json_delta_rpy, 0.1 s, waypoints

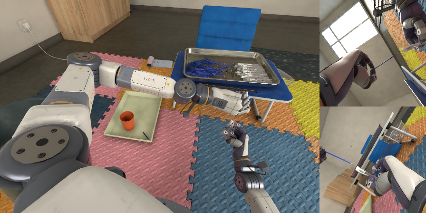R 590 103 213, 15 97 21, 99 -16 3, 0, tips 19 36 106, 20 54 108, 6 45 62, -10 43 56, -22 42 51. L 591 93 378, 95 -28 -13, 28 96 1, 0, tips 18 -39 106, 19 -52 108, 6 -44 64, -10 -42 57, -22 -41 52. Base. Head 42 46. Camera 110 54 735, 51 47 -72, 67 -74 0

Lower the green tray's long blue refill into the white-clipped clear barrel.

{"right": {"position": {"x": 0.5, "y": -0.3, "z": 0.6}, "rotation": {"roll": 0.0, "pitch": 0.3, "yaw": 0.3}, "thumb": {"thumb_x": 1.5, "thumb_y": 12.0, "thumb_z": -6.3}, "index": {"index_x": 0.6, "index_y": -11.4, "index_z": -7.5}, "middle": {"middle_x": 0.0, "middle_y": -0.8, "middle_z": 0.6}, "ring": {"ring_x": -0.1, "ring_y": 0.2, "ring_z": -0.1}, "little": {"little_x": 0.4, "little_y": 0.0, "little_z": -0.1}}, "left": {"position": {"x": -4.0, "y": -10.8, "z": -4.2}, "rotation": {"roll": 7.0, "pitch": -1.7, "yaw": -0.2}, "thumb": {"thumb_x": 0.3, "thumb_y": -3.7, "thumb_z": -2.0}, "index": {"index_x": 0.5, "index_y": 1.9, "index_z": -1.2}, "middle": {"middle_x": 0.0, "middle_y": -0.1, "middle_z": 0.0}, "ring": {"ring_x": -0.2, "ring_y": -0.2, "ring_z": -0.3}, "little": {"little_x": 0.8, "little_y": 0.9, "little_z": 0.6}}, "base": {"forward": 0.0, "left": 0.2, "turn_left": 0.0}, "head": {"pan": -0.4, "tilt": 0.0}}
